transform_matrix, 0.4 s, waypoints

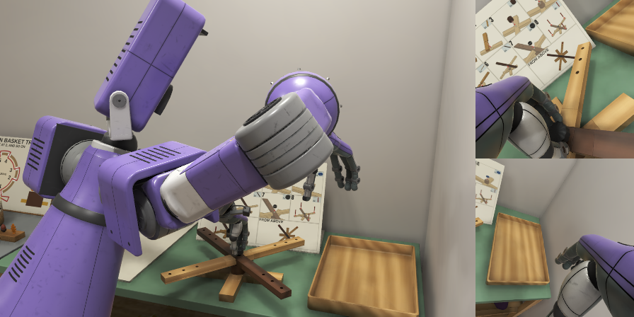R 404 -267 380, 0 0 -100, 100 0 0, 96, tips 15 -12 123, 21 106 124, 4 106 125, -13 107 122. L 470 91 96, 0 0 -100, -89 -46 0, 27, tips 15 -25 124, 24 -67 125, 6 -67 126, -10 -40 66. Base. Camera -340 -862 699, 62 74 -26, 76 -65 0
right matrix: -0.002 1.000 -0.001 0.404 1.000 0.002 0.001 -0.267 0.001 -0.001 -1.000 0.380; gripper: 0.096; thumb: 0.015 -0.012 0.123; index: 0.021 0.106 0.124; middle: 0.004 0.106 0.125; ring: -0.013 0.107 0.122
left matrix: 0.463 -0.886 -0.002 0.470 -0.886 -0.463 -0.003 0.091 0.001 0.003 -1.000 0.096; gripper: 0.027; thumb: 0.015 -0.025 0.124; index: 0.024 -0.067 0.125; middle: 0.006 -0.067 0.126; ring: -0.010 -0.040 0.066
base: 0.000 0.000 0.000

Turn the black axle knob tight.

left matrix: 0.223 -0.975 -0.004 0.469 -0.975 -0.223 -0.004 0.091 0.003 0.004 -1.000 0.091; gripper: 0.008; thumb: 0.018 -0.053 0.115; index: 0.022 -0.055 0.121; middle: 0.005 -0.053 0.120; ring: -0.010 -0.040 0.063
